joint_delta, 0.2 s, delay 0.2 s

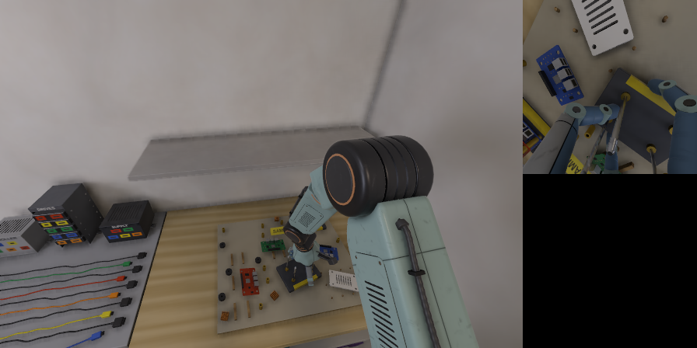R joints -3 35 116 -42 26 -65, 454 -52 36, 8 -29 -95, -26 92 -30, 72, tips 0 7 135, 52 34 146, -53 34 146. Torso joints 313. Base. Camera 57 196 734, 81 -14 -57, -17 -99 0

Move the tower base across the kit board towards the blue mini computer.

R501494501515503484487t500481511i448486487m553485488 B500500500
